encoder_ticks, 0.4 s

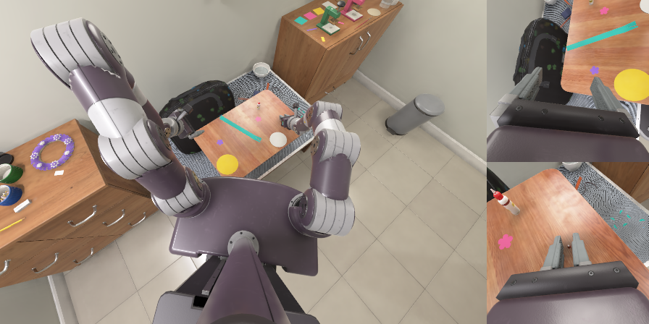R joints 3 74 27 60 143 34 16, 644 -148 269, 71 29 -64, 37 -93 -1, 21. L joints 36 20 25 134 -52 -42 143, 397 286 478, 66 -17 -73, -64 -64 -43, 94. Torso joints 721. Camera -2 8 1101, 36 5 -93, 14 -99 0
2087,2885,2355,2731,3671,2431,2229,21,2454,2275,2329,3570,1459,1570,3676,94,721

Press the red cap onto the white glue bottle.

2087,2896,2353,2721,3673,2432,2227,21,2452,2276,2328,3569,1460,1571,3677,94,721
